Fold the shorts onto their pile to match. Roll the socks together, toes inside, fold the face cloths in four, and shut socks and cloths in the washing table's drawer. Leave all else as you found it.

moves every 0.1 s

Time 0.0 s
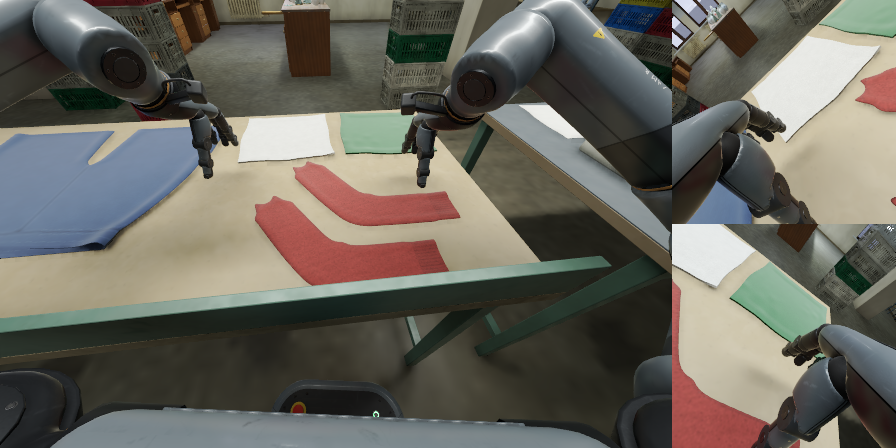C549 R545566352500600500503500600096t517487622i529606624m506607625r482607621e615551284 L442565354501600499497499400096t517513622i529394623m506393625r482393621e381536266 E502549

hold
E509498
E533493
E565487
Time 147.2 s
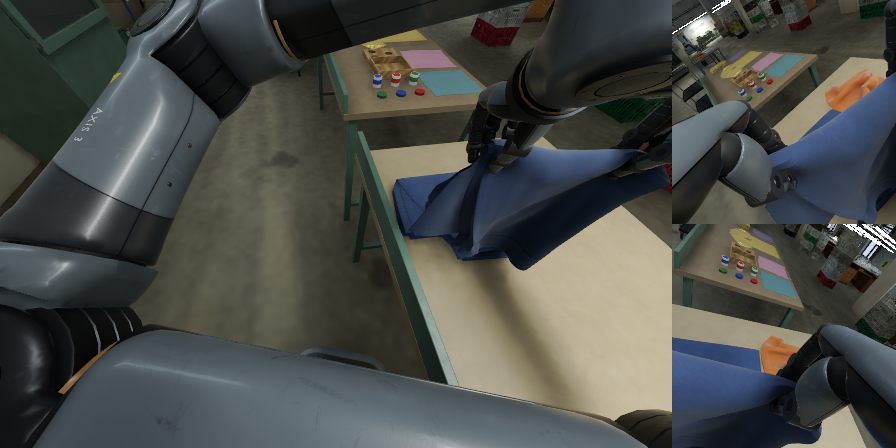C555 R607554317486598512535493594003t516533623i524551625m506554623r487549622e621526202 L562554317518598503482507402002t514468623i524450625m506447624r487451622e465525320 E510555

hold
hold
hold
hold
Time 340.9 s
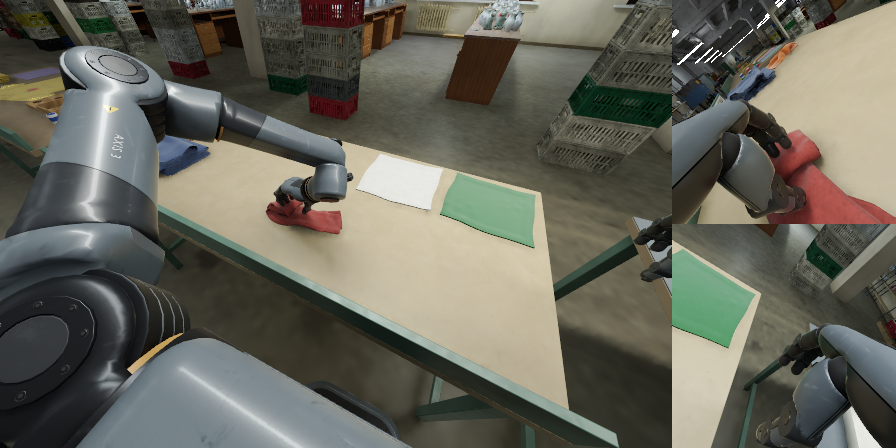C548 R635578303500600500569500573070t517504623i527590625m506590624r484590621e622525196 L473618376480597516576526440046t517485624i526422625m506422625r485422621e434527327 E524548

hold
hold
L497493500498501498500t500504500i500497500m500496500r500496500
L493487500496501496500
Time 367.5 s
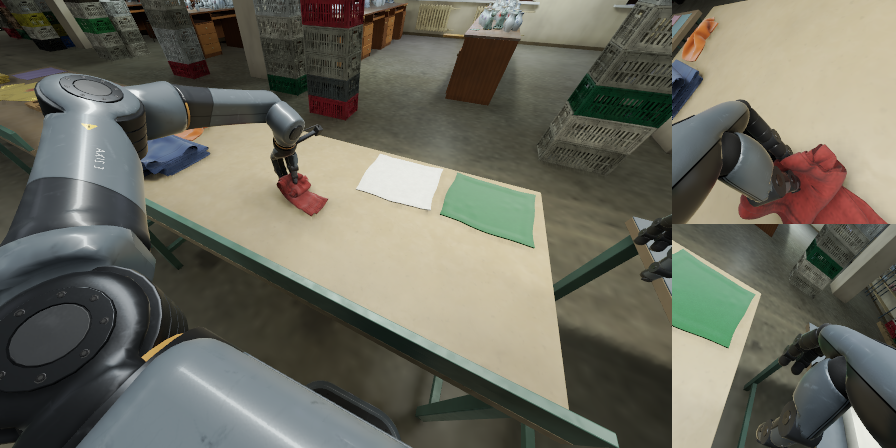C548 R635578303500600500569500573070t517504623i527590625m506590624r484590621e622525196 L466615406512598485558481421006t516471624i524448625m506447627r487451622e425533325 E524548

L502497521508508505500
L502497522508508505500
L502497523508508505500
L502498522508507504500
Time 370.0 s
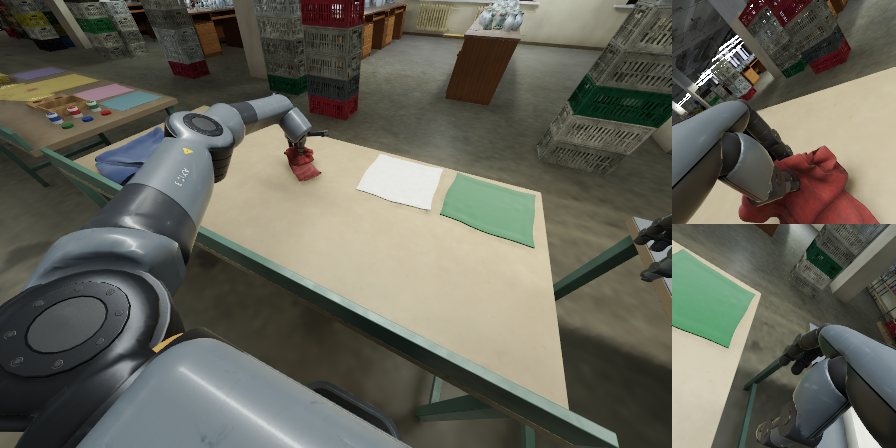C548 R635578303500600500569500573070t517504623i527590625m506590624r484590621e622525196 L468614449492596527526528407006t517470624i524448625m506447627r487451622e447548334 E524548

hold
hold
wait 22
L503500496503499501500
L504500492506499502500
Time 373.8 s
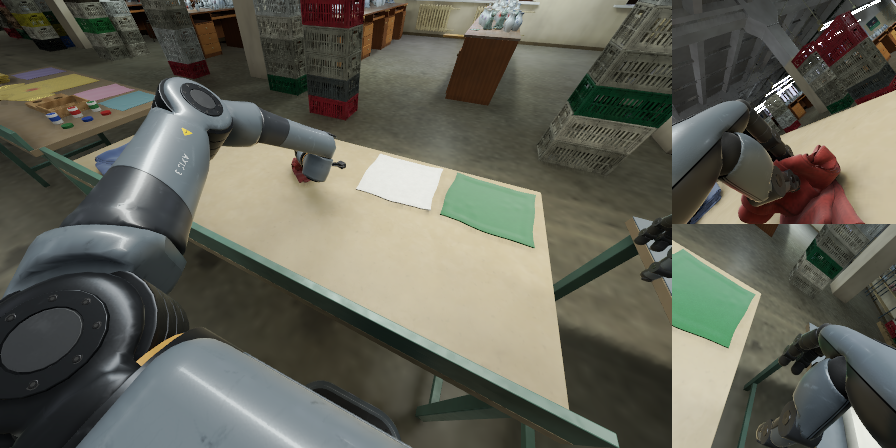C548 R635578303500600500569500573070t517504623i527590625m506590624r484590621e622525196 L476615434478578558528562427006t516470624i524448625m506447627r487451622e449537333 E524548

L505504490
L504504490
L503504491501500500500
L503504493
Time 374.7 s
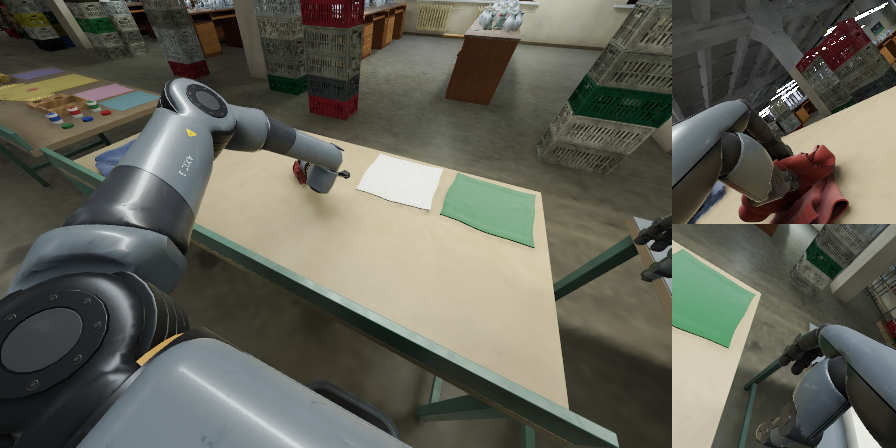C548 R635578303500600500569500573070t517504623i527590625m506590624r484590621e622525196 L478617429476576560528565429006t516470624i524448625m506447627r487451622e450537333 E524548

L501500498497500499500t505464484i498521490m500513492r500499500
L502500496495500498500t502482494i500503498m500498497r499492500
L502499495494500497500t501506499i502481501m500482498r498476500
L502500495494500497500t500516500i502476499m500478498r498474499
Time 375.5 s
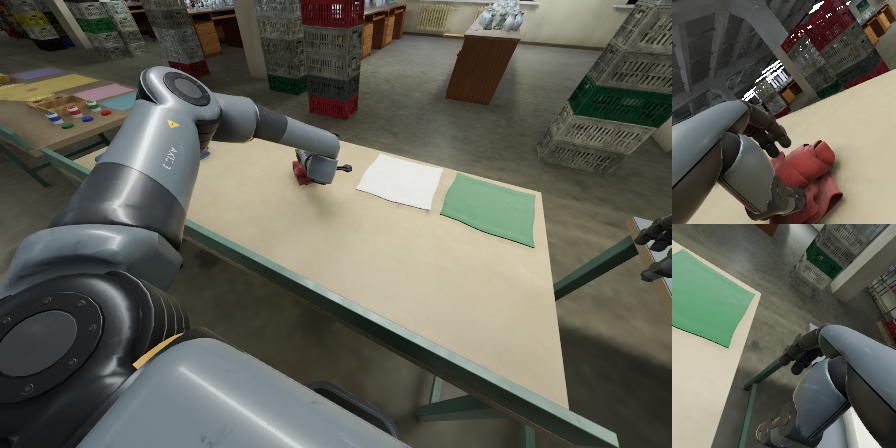C548 R635578303500600500569500573070t517504623i527590625m506590624r484590621e622525196 L480617424482586547532551420049t517486623i527420624m506421624r485422621e446533332 E524548

L502499494494500498500t500498500m500501500
L502499495494500498500
L503499495494500498500
L503500495494500498500
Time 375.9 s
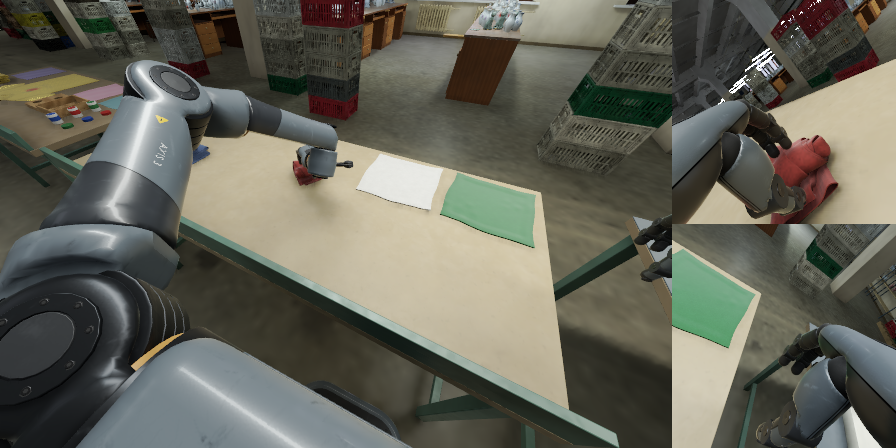C548 R635578303500600500569500573070t517504623i527590625m506590624r484590621e622525196 L481617421484591539533542416046t517485623i526422625m506422624r485422621e444532331 E524548

L502500495495500498500
L502499495495500497500
L503499495494500497500
L502500495494500498500
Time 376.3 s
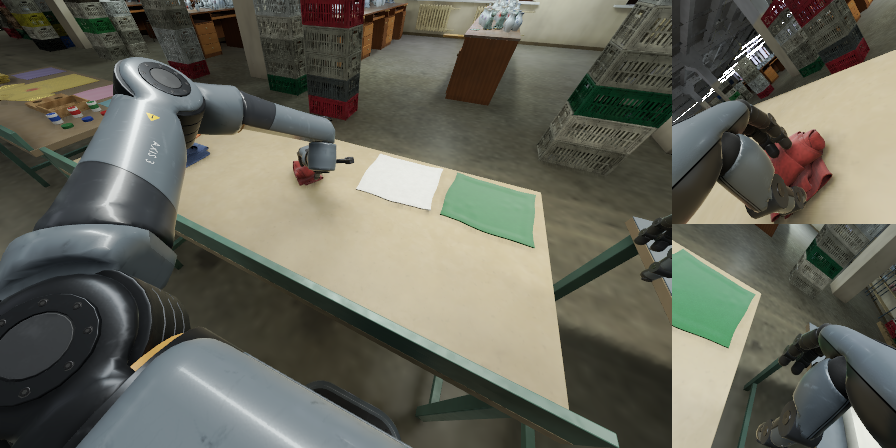C548 R635578303500600500569500573070t517504623i527590625m506590624r484590621e622525196 L483617419488594532535534413046t517485623i526422625m506422624r485422621e442531331 E524548

L501500497
hold
hold
hold
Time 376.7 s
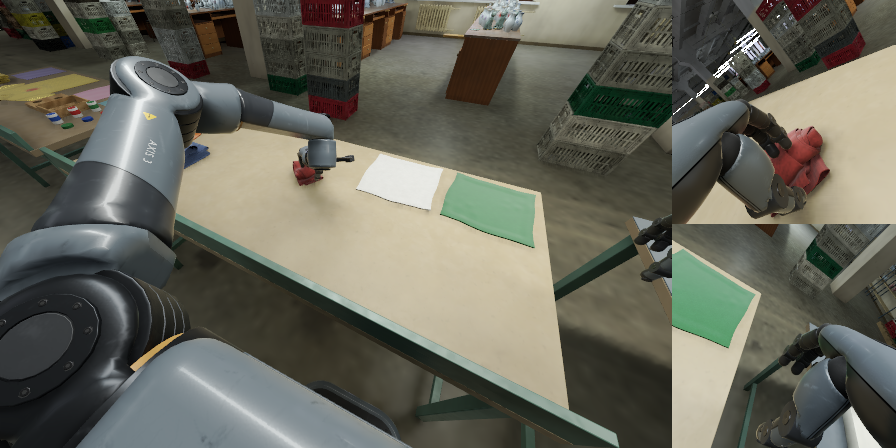C548 R635578303500600500569500573070t517504623i527590625m506590624r484590621e622525196 L483617418489595529535531412046t517485623i526422625m506422624r485422621e442531331 E524548

L499489501496500498500
L499479502493500497500
L497474503491500497500
L496475503489501496500
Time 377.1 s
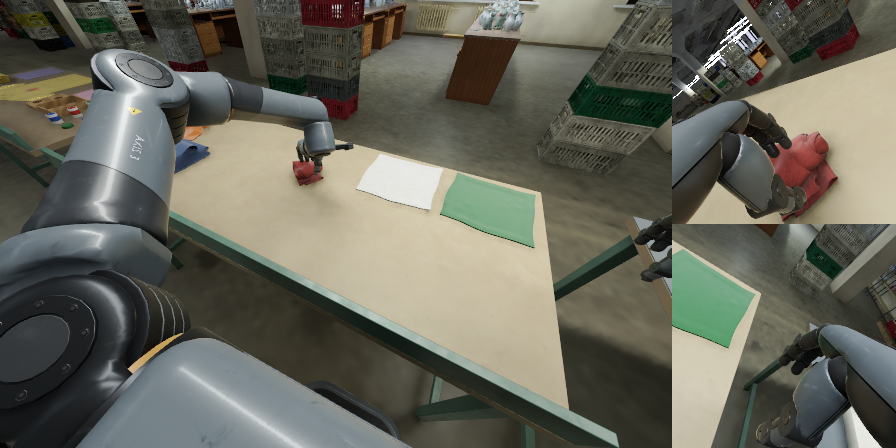C548 R635578303500600500569500573070t517504623i527590625m506590624r484590621e622525196 L483611419491597522536524410046t517485623i526422625m506422624r485422621e439528329 E524548

L495475503487502495500
L493477502487503495500
L491478502487503495500
L491480502487503496500
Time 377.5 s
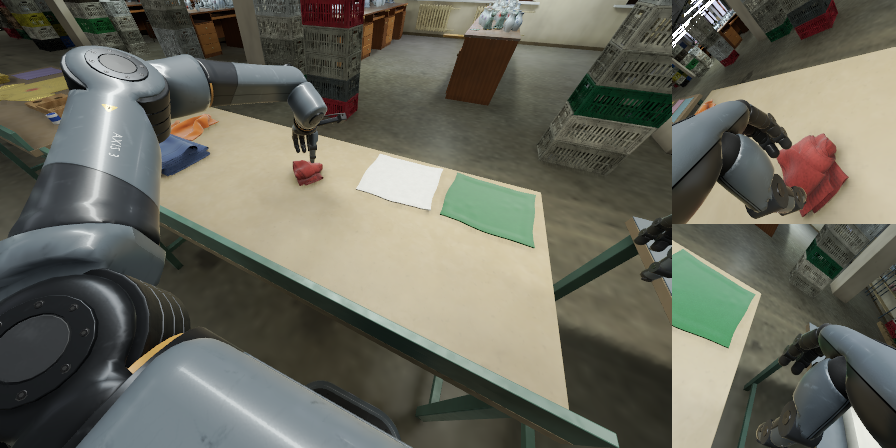C548 R635578303500600500569500573070t517504623i527590625m506590624r484590621e622525196 L480599419499600501533501406046t517485623i526422625m506422624r485422621e434527328 E524548

L490484501489503496500
L491488500490502496500
L495493500494501498500
L499498501
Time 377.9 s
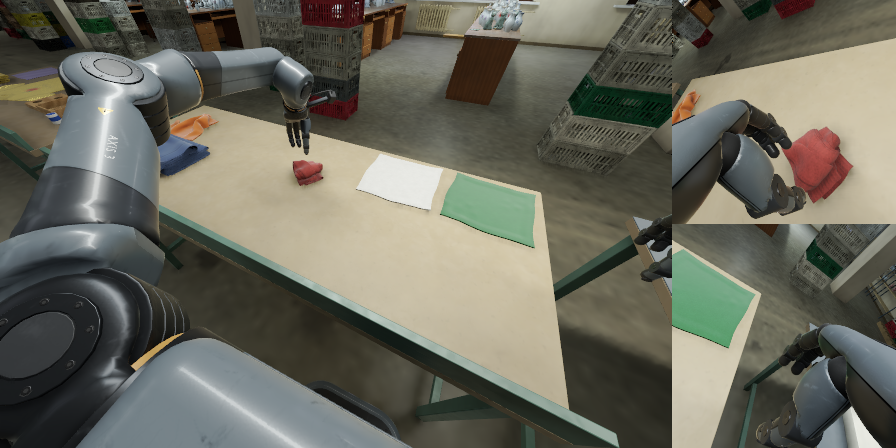C548 R635578303500600500569500573070t517504623i527590625m506590624r484590621e622525196 L477594419504599487530486406046t517485623i526422625m506422624r485422621e434529328 E524548

L500500500500500500500
hold
L499499498t500503500i500497500m500497500r500497500
L497496489501503500500t500509500i501492500m500491500r499491500
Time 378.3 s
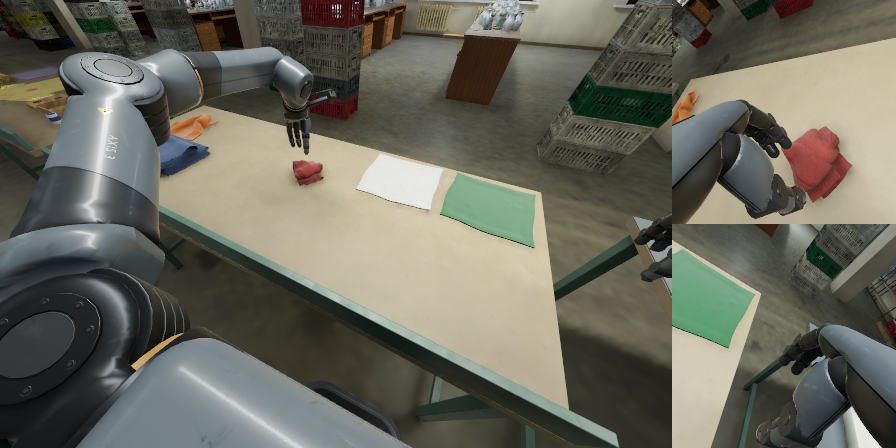C548 R635578303500600500569500573070t517504623i527590625m506590624r484590621e622525196 L477594419504599487530486406046t517485623i526422625m506422624r485422621e433528328 E524548

L495492478502506500500t500510500i501490500m500490500r499490500
L494488470503508500500
L493487467503508501500
L493487466503509501500e470489476
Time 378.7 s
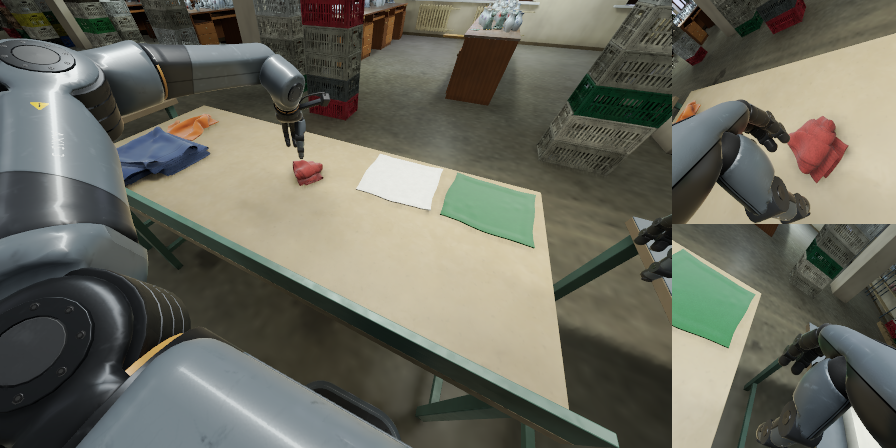C548 R635578303500600500569500573070t517504623i527590625m506590624r484590621e622525197 L475589407503600491520491402066t517494623i527412625m506412624r484412621e421524320 E524548

L493487465503509500500e470491474
R500500500 L493486465502509500500
L492486465502509501500
L492487465502509501500
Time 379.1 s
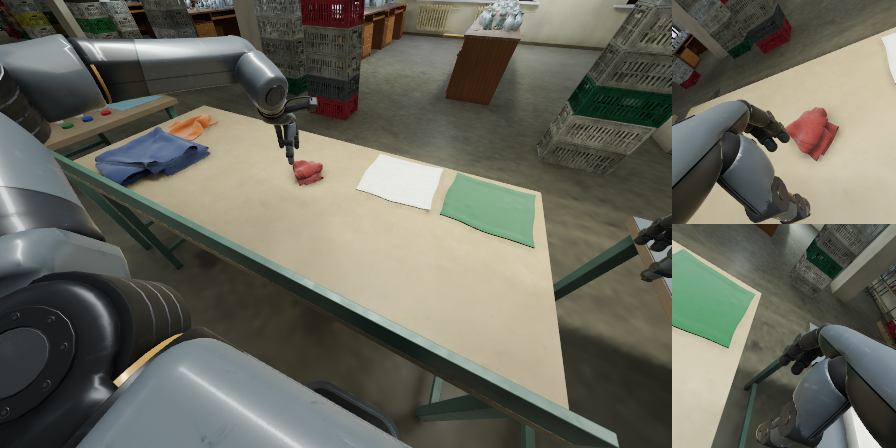C548 R635578303500600500569500573070t517504623i527590625m506590624r484590621e622525196 L471583392501600496506496400066t517495623i527412625m506412624r484412621e408522308 E524548

L493488467502509500500
L494488470502508500500
L494490474502507501500
L496494485
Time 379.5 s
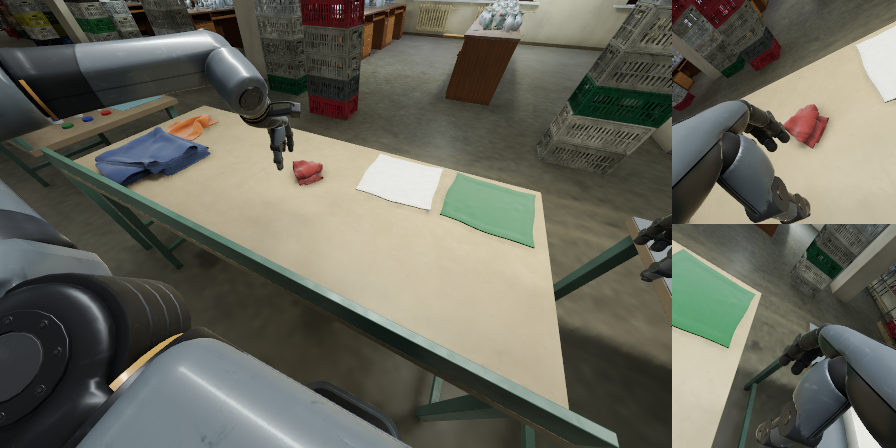C548 R635578303500600500569500573070t517504623i527590625m506590624r484590621e622525196 L468578379500600501494501400066t517495623i527412625m506412624r484412621e398524296 E524548

L499498495
L501500500499501500500
hold
hold
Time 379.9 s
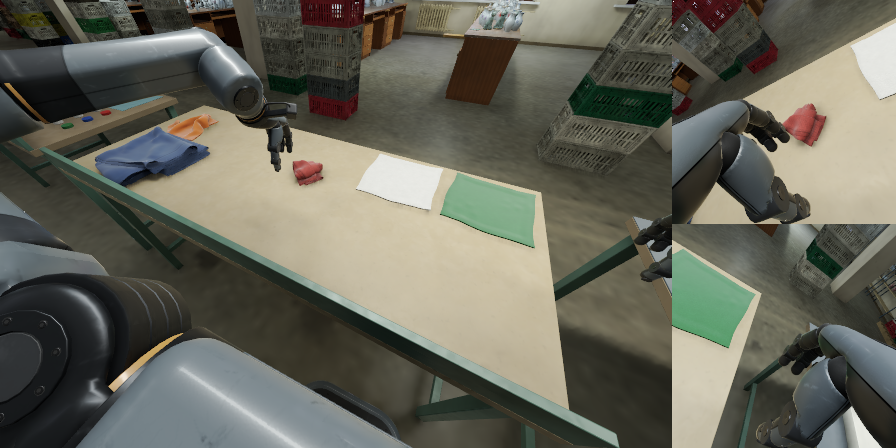C548 R635578303500600500569500573070t517504623i527590625m506590624r484590621e622525196 L468578377500600500492500400066t517495623i527412625m506412624r484412621e397525295 E524548

E498500
E487497
E465493
E436487
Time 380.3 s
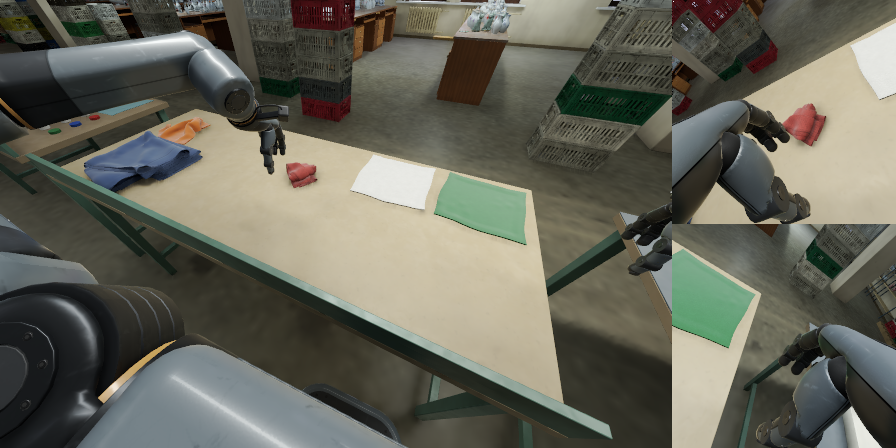C547 R631578310500600500565500576070t517504623i527590625m506590624r484590621e624525203 L461578375500600500497500400066t517495623i527412625m506412624r484412621e394525290 E521547

E406481
E380476
E359472
E344469
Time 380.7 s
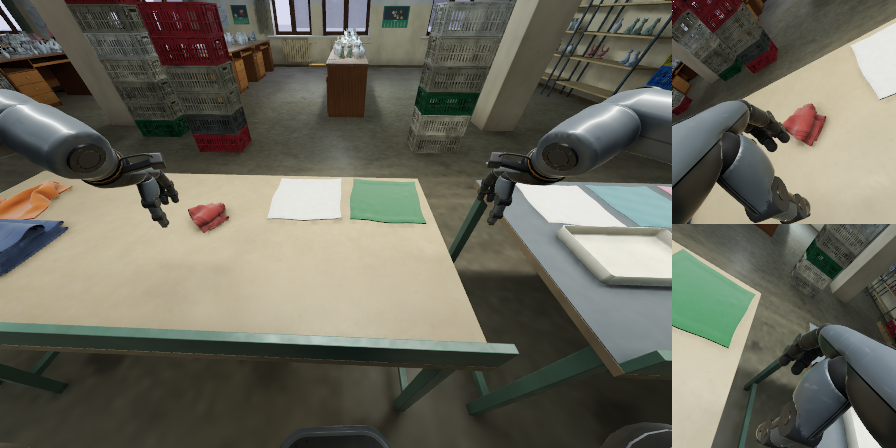C542 R581580359500600500523500597070t517504623i527590625m506590624r484590621e623527260 L399580339500600500543500410066t517495623i527412625m506412624r484412621e379527232 E494542

E337467
E337467
E345468
E360472
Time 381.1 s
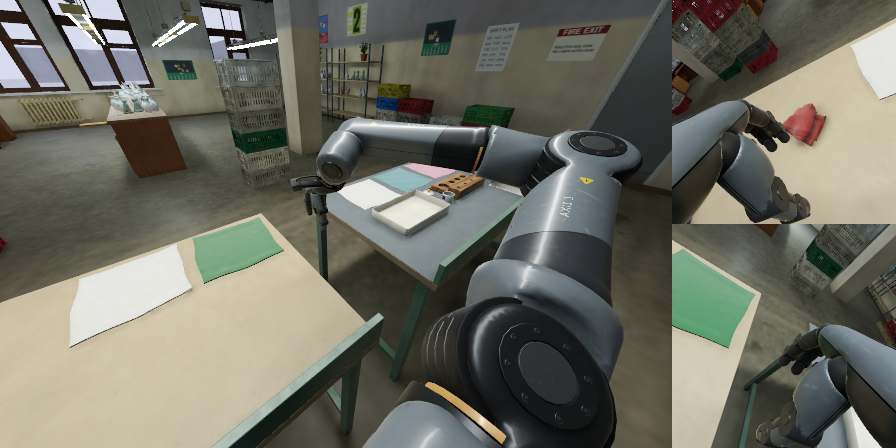C534 R478583377500600500454500589070t517504623i527590625m506590624r484590621e575530329 L353583244500600500592500460066t517495623i527412625m506412624r484412621e407530150 E453534

E382476
E409482
E440488
hold
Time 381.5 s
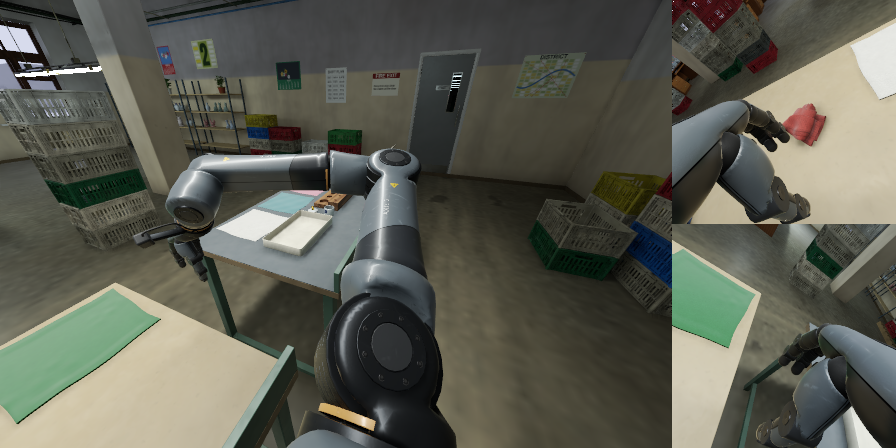C529 R416585351500600500420500560070t517504623i527590625m506590624r484590621e524532350 L361585177500600500600500503066t517495623i527412625m506412624r484412621e451532116 E428529

hold
hold
hold
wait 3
E506500
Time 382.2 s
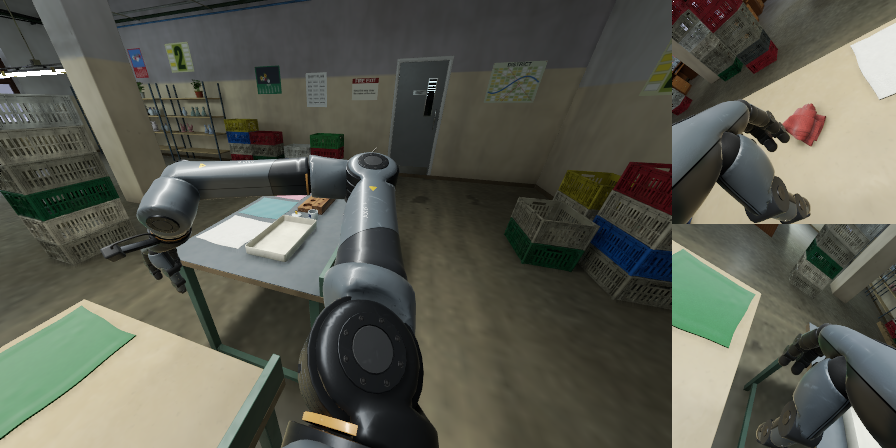C528 R410585347500600500417500556070t517504623i527590625m506590624r484590621e518532351 L364585170500600500600500508066t517495623i527412625m506412624r484412621e456532113 E425528

E525501
E553502
E584504
E613505
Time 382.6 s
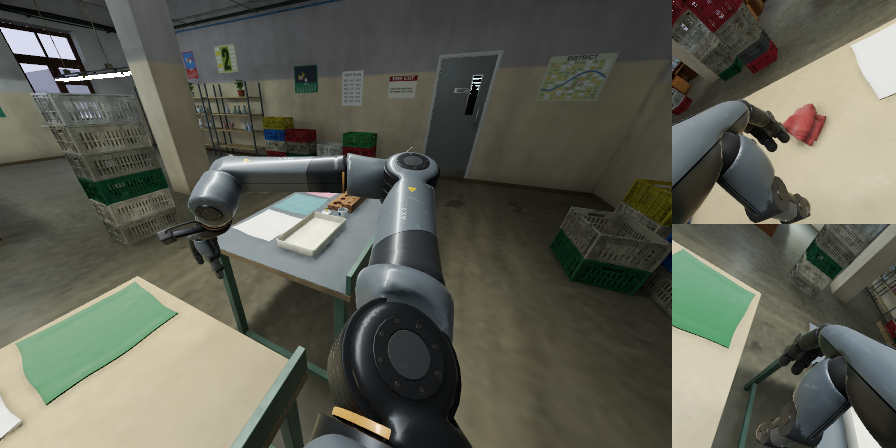C529 R434585362500600500429500571070t517504623i527590625m506590624r484590621e541532346 L355585197500600500599500489066t517495623i527412625m506412624r484412621e435532124 E436528

E636506
E651507
E658507
E656507
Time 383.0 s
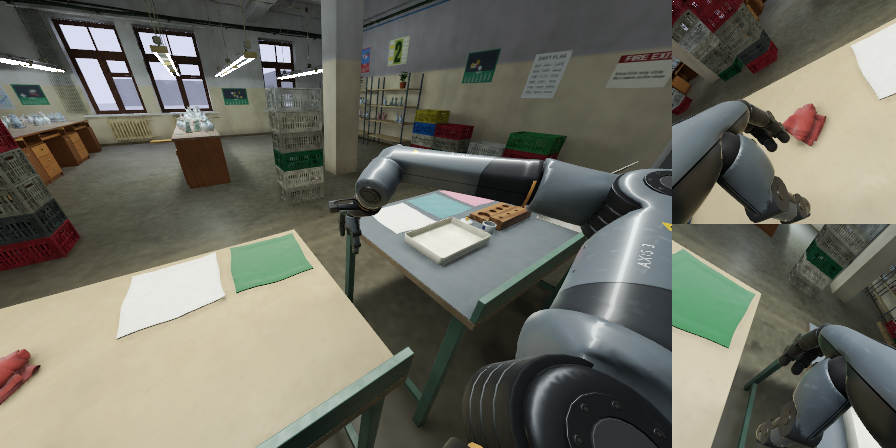C530 R513585378500600500476500597070t517504623i527590625m506590624r484590621e596531310 L360584277500600500580500440066t517495623i527412625m506412624r484412621e392531174 E466530

E645507
E625506
E599505
E567503
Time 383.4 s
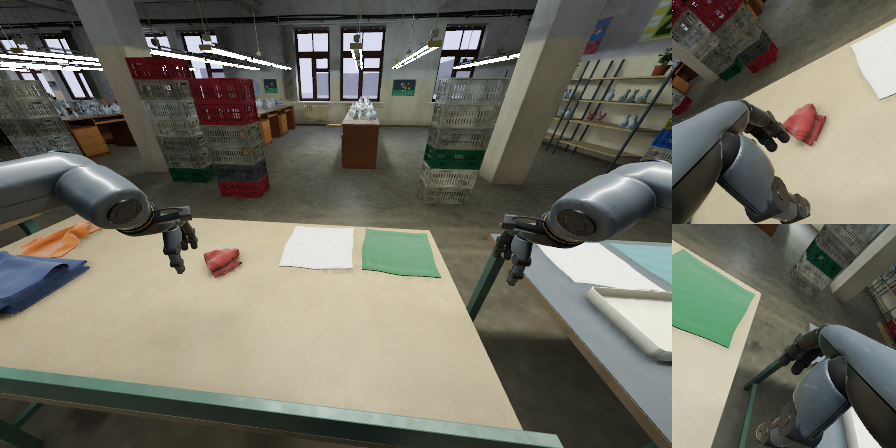C532 R604584340500600500541500591070t517504623i527590625m506590624r484590621e627531235 L422584355500600500525500403066t517495623i527412625m506412624r484412621e382530254 E505532

hold
hold
hold
hold
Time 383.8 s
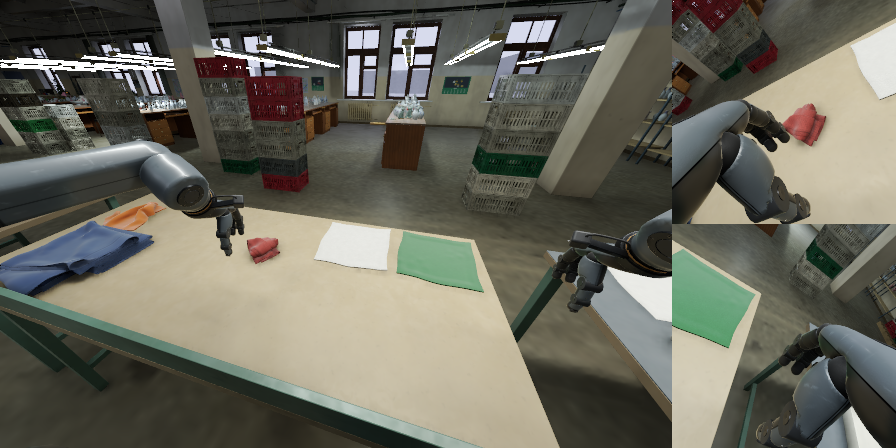C532 R617584327500600500552500585070t517504623i527590625m506590624r484590621e627531219 L438584364500600500513500401066t517495623i527412625m506412624r484412621e386530269 E512532

hold
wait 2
B499500499
B497500495
B493500488
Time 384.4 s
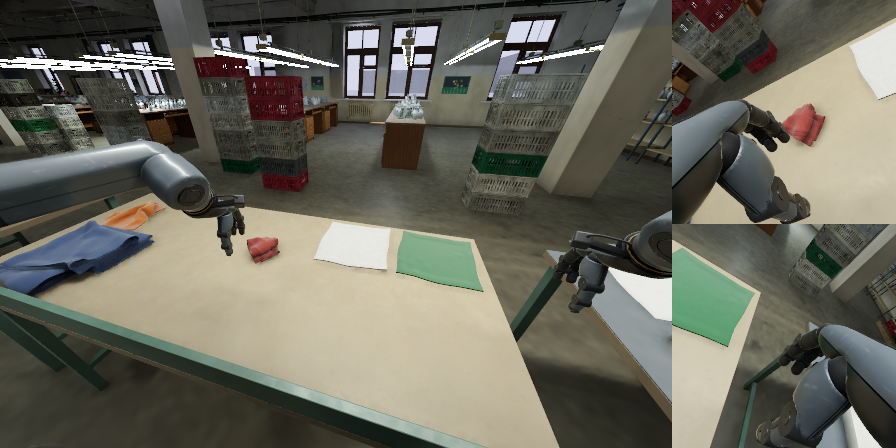C532 R617584326500600500552500585070t517504623i527590625m506590624r484590621e627531219 L438584364500600500513500401066t517495623i527412625m506412624r484412621e386530269 E512532

B488500480
B484500474
R501499497 L501498498 B480501468
L501499499 B477501462
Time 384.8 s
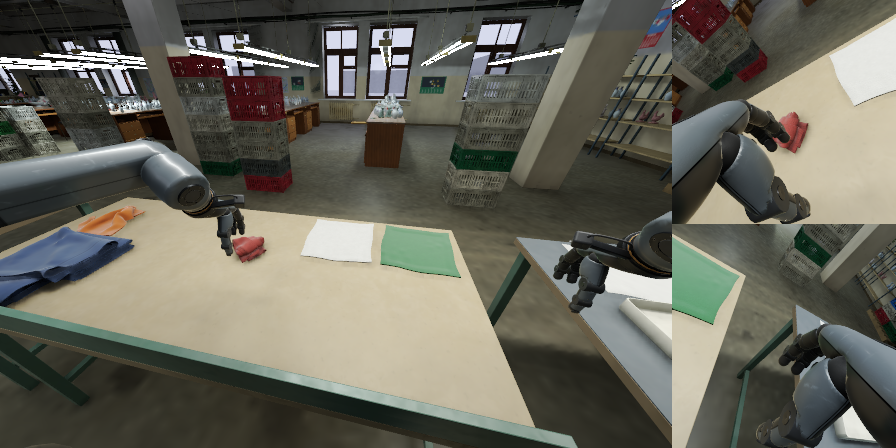C532 R617584326500600500552500585070t517504623i527590625m506590624r484590621e627531222 L439584364500600500513500401066t517495623i527412625m506412624r484412621e386530269 E512532

B473501457
L500500500 B469501453
B466502446
R500499498 L500499499 B463502441
